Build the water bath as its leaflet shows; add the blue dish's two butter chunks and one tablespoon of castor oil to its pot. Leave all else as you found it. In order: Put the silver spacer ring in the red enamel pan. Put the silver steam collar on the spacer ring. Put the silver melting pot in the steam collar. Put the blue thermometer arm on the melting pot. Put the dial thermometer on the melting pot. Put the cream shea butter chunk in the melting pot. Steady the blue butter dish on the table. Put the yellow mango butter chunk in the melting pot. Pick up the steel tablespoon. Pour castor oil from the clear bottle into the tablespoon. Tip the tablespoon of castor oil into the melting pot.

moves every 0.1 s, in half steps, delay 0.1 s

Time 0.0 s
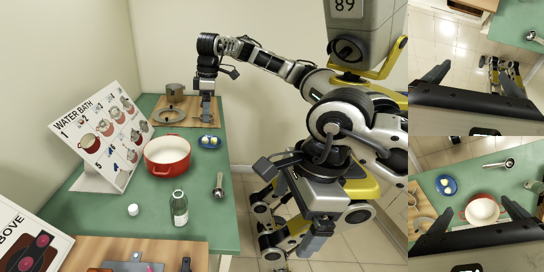C534 R505572400500600500497500400110e540527462 L544579303500600500502500600110e598545261

hold
B500500498
B500500491
B500500482
B500500473
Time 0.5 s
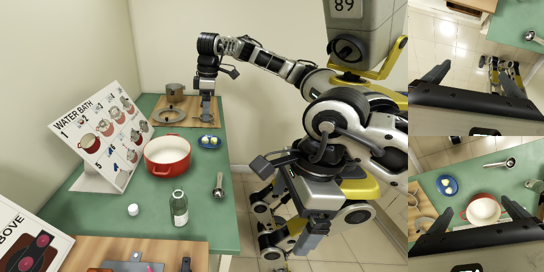C534 R505572403500600500495500400110e542527464 L541579305500600500505500600110e595545261

L498500501 B500500465
R501500502 B500500457
B500500449
R499500503 B500500442
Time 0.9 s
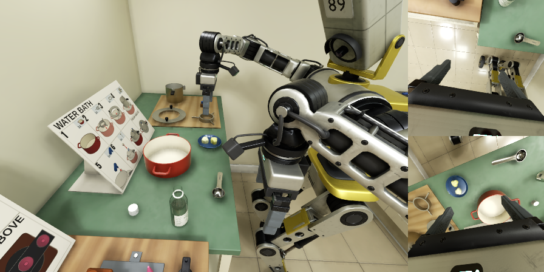C534 R508572418500600500482500402110e552527473 L531579316500600500517500598110e579545266

L499500503 B500500436
B500500431
B500500426
B500500423
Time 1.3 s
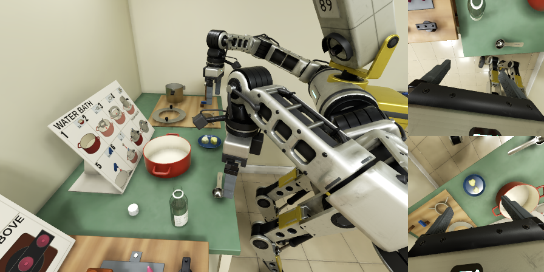C534 R516572440500600500462500407110e571528485 L518579336500600500537500593110e554545277

B500500420
B500500418
B500500418
B500500419
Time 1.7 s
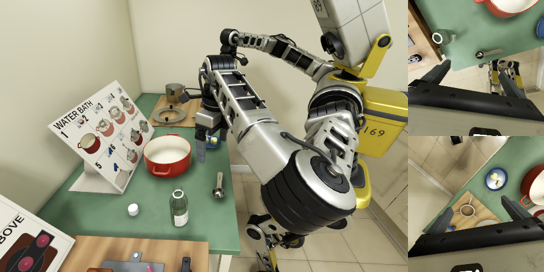C534 R531572465500600500441500419110e596528495 L508579363500600500559500581110e528545297

B500500420
B500500422
B500500425
B500500430
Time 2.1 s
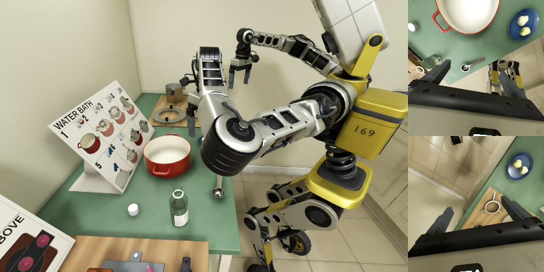C534 R551572484500600500424500435110e621528498 L504579390500600500576500565110e509545321

B500500435
B500500441
B500500448
L499500498 B500500455
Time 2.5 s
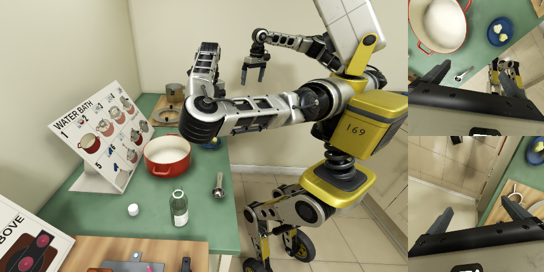C534 R569572495500600500413500450110e641528496 L506579411500600500587500550110e498545343

B500500463
R499500498 B500500471
B500500480
L499500498 B500500489
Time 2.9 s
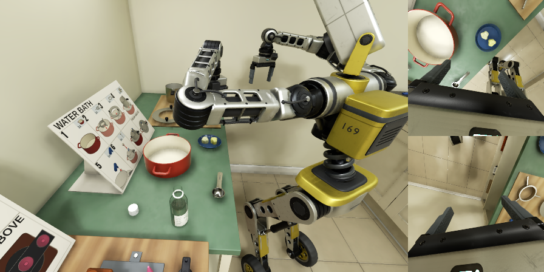C534 R579572499500600500409500459110e650528493 L509579421500600500591500542110e495545354

R497500499 B503500497
B513500500
B529500501
B543500500
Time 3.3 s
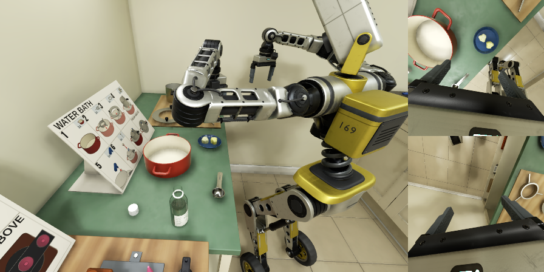C534 R577571503500600501409500459110e648527498 L507578426500600500591500541110e492545360

B553500500
B557500500
L500500500 B555500501
B548500501
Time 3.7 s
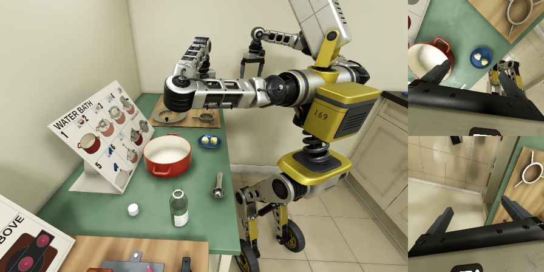C534 R567572526500600500409500459110e638528520 L497579449500600500591500542110e483545381

B538500500
B523500500
hold
B499500505
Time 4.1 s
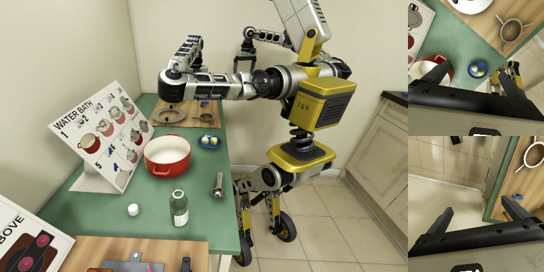C534 R562572536500600500409500459110e633528530 L492579459500600500591500542110e478545391

B498500513
B500500522
B501500529
L499500498 B501500537
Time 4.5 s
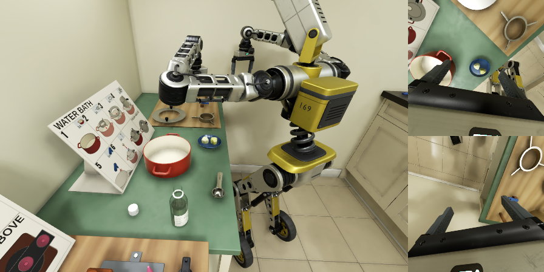C534 R556572533500600500411500453110e628528531 L490579452500600500588500547110e480545383

B500500544
R499500498 B500500551
L501500497 B500500557
B501500563
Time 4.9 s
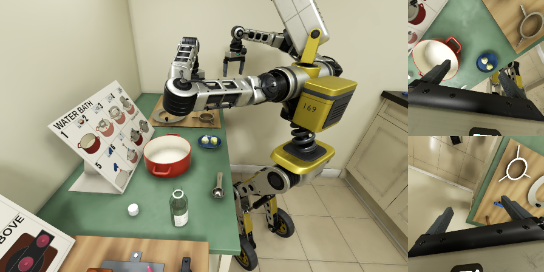C534 R541572524500600500419500441110e611528534 L488579434500600500580500560110e488546365

B500500568
R497500499 B500500572
B500500576
B500500579
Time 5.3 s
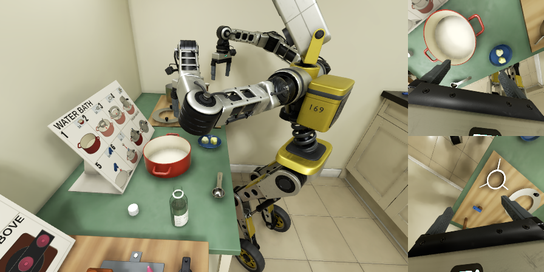C534 R521572508500600500434500425110e588528533 L489579409500600500566500576110e504546342

B500500582
B500500583
B500500583
B500500583
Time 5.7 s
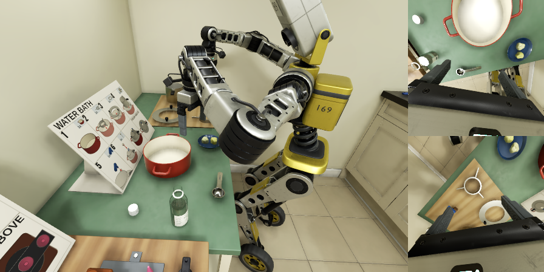C534 R503572485500600500455500411110e562528525 L497579381500600500545500589110e529546319

B500500582
B500500580
B500500577
B500500573
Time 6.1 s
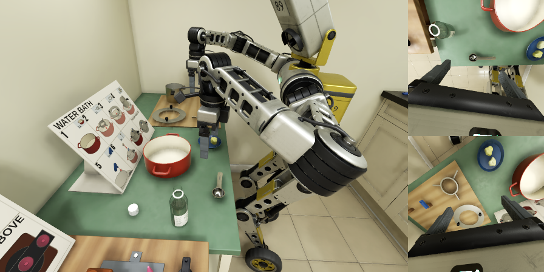C534 R492572459500600500478500403110e539528512 L511579356500600500522500598110e557546304

B500500569
B500500565
B500500559
R501500502 B500500553
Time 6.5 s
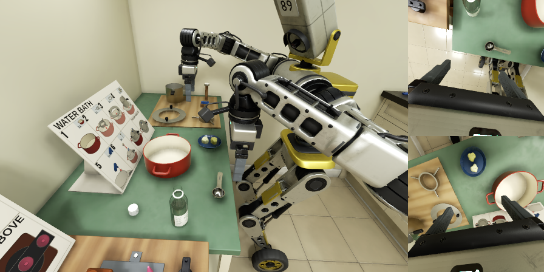C534 R488572436500600500497500400110e524528498 L527579339500600500502500600110e582546297

B500500546
B500500539
L498500501 B500500532
B500500524
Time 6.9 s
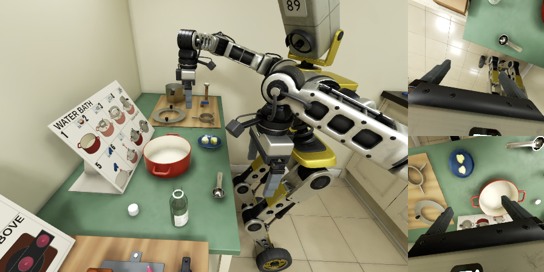C534 R488572422500600500510500400110e516528488 L538579331500600500490500599110e598546296

R499500503 B500500516
L498500501
hold
hold
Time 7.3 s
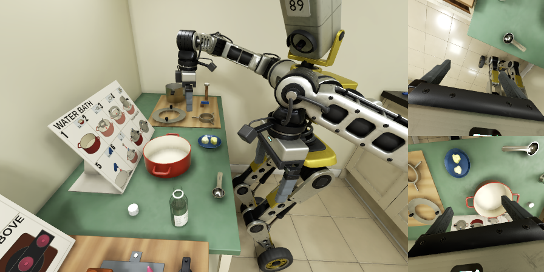C534 R488572419500600500512500401110e514528485 L541579329500600500487500599110e601545296

hold
hold
R506510519500502500500
R512520543
R517528568500504500500
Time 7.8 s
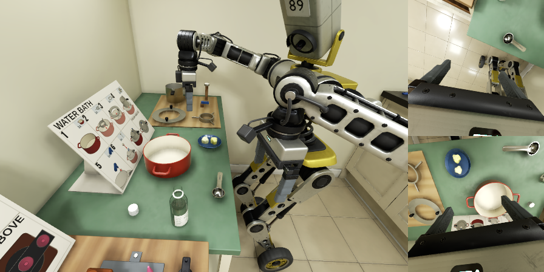C534 R489573422500600500512500401110e514529490 L541579329500600500487500599110e601545296

R521534580500506500500
R524538587500506500500
R524540590500506500500
R524540590501506497500
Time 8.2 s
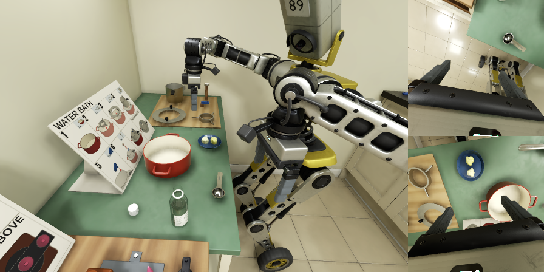C534 R493581439499600500508500400110e519534510 L541579329500600500487500599110e601545296

R524540590501506497500
R526540590e547520582
R526540590500504500500
R524538590500506500500
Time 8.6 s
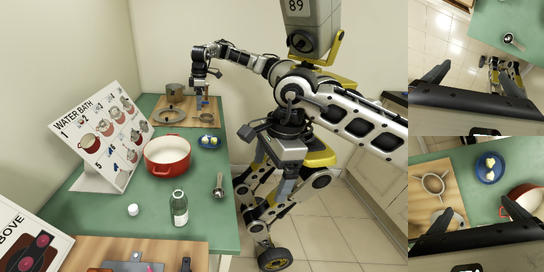C534 R499590459500600500504500400110e529539528 L541579329500600500487500599110e601545296

R524540590502506499500
R524540590502506499500
R524540590500506500500
R524538585500506500500
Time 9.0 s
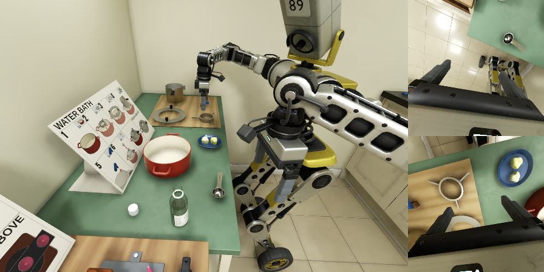C534 R504598478500600500499500400110e544545542 L541579329500600500487500599110e601545296

R522534579502506499500
R517526561502504499500
R511518542
R506510519
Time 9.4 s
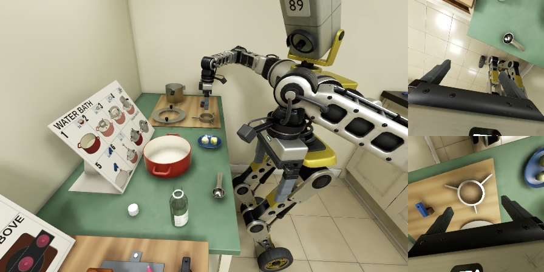C534 R508605494500600500496500400110e556549549 L541579329500600500487500599110e601545296

hold
hold
hold
hold
R498520501500502500500
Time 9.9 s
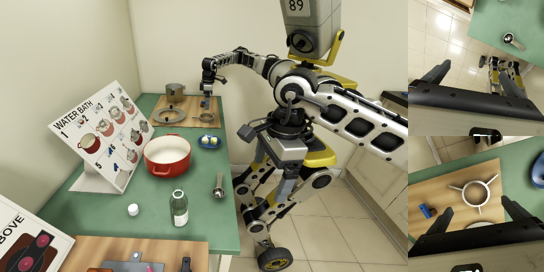C534 R509606495500600500496500400110e557549549 L541579329500600500487500599110e601545296

R498544501
R498564501
R498572501
R500566500
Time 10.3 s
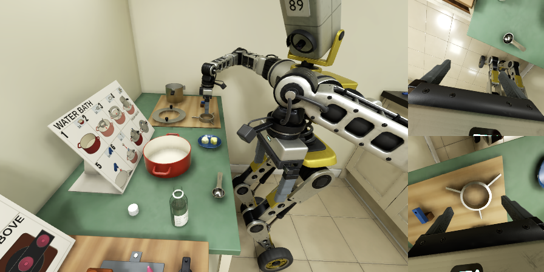C534 R509616495500600500495500400110e555551549 L541579329500600500487500599110e601545296

R502554499e489504497
R500538500
R498526501
R501514502
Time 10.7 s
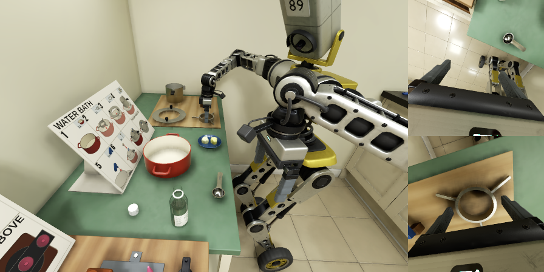C534 R508627495500600500495500400110e553552548 L541579329500600500487500599110e601545296

hold
hold
hold
R500500500500500500469
hold
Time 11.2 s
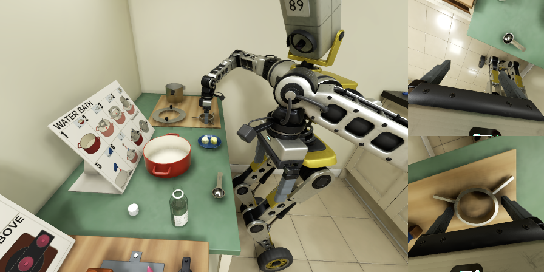C534 R509628495500600500495500400110e554553548 L541579329500600500487500599110e601545296

hold
hold
hold
hold
R499476498
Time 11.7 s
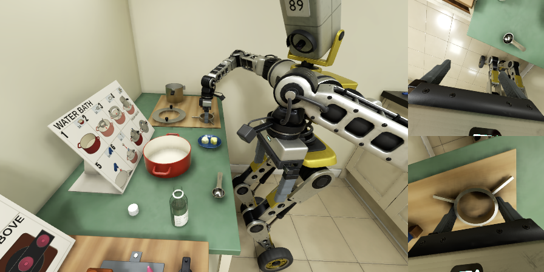C534 R509628496500600500495500400087e554553548 L541579329500600500487500599110e601545296

R497450495
R489434472500504500500
R478434446500508500500
R468440424500512500500
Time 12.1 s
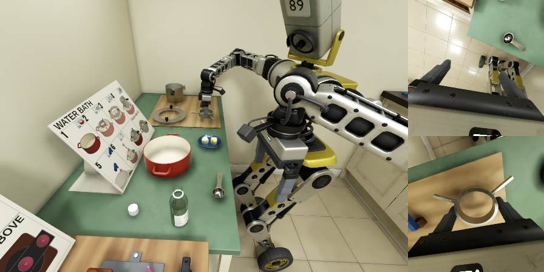C534 R506616490500600500492500400087e550550546 L541579329500600500487500599110e601545296

R462450414500514500500
R459458408500514500500e418476438
R458464407500514500500e424472432
R460472406500514500500e427482424
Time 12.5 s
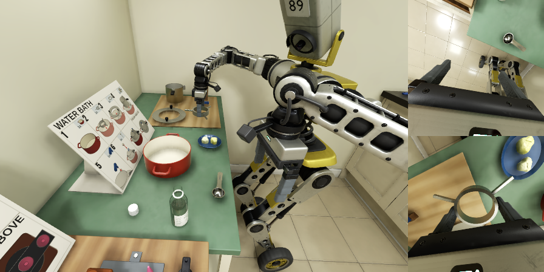C534 R498606470500600500482500402087e532545533 L541579329500600500487500599110e601546296

R459480404500516500500e434488420
R458490402498516501500e441492416
R458494402498514501500e448498412
R457496400498514501500e454498407
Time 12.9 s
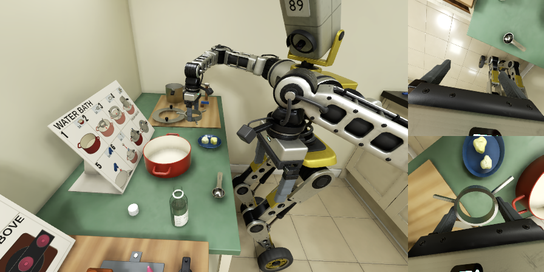C534 R488603449501600500471500404087e519543514 L541579329500600500487500599110e601545296

R458502402501516502500e461502403
R456506403501516502500e469506401
R456506403498514501500e476504397
R456510403498514501500
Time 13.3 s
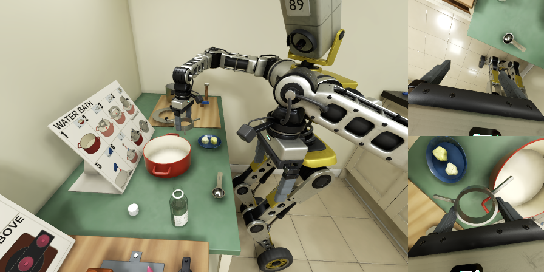C534 R479604428501600500460501408087e511544492 L541579329500600500487500599110e601545296

R456512403501516502500
R458514407501514502500
R460514415499512503500
R468512433499510503500
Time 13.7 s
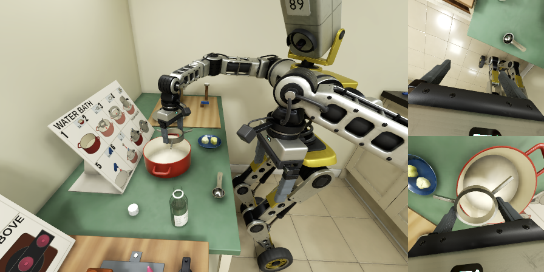C534 R471607407501600501450501413087e512547466 L541579329500600500487500599110e601545296

R478508455499508503500
R488504477
hold
hold
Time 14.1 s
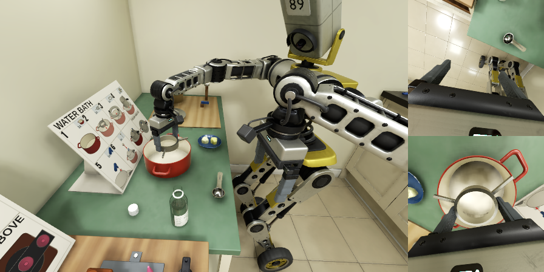C534 R468608401500600500447500415087e514549456 L541579329500600500487500599110e601545296

hold
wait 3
R499498503
hold
hold
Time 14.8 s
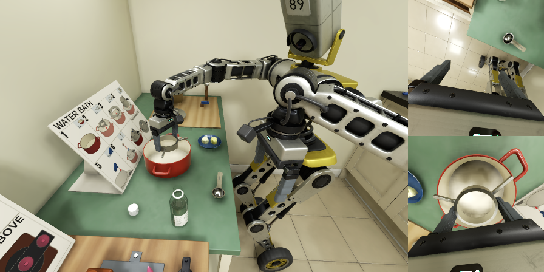C534 R468608401500600500447500415087e514549456 L541579329500600500487500599110e601545296

hold
R499520498500496500500
R499544498500494500500
R499564498
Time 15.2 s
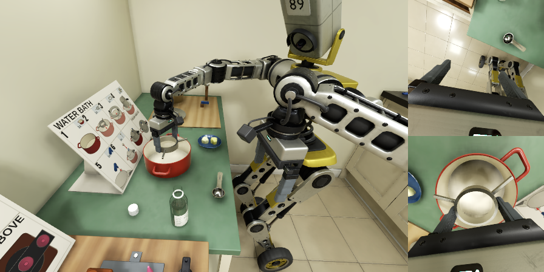C534 R467612401500600500449500414087e514551455 L541579329500600500487500599110e601545296

R499570498
R502564499
R500550500
R500536500
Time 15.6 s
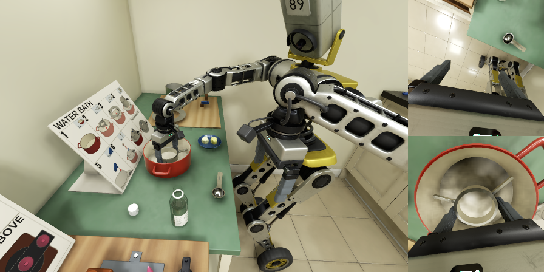C534 R467626401500600500449500414087e516559453 L541579329500600500487500599110e601545296

R500524500
R500512500
hold
hold
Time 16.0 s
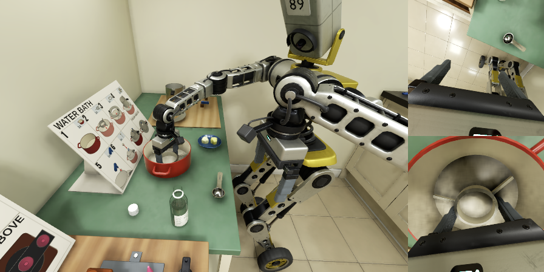C534 R467629401500600500449500414087e517561452 L541579329500600500487500599110e601545296

R500500500500500500517
hold
hold
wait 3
R500476500
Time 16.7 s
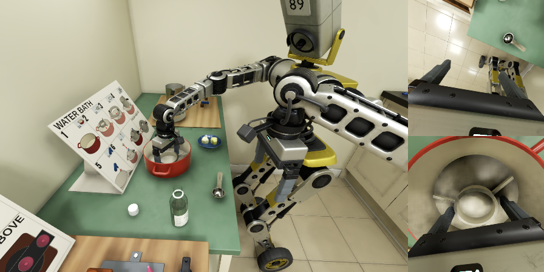C534 R467629401500600500449500414104e517561452 L541579329500600500487500599110e601545296

R500448500
R500420500
R500404500
R500398500
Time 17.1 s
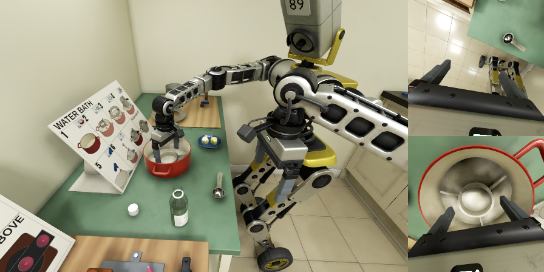C534 R467616401500600500449500414104e515552455 L541579329500600500487500599110e601545296

R500404500
R500426500
R500450500
R500476500
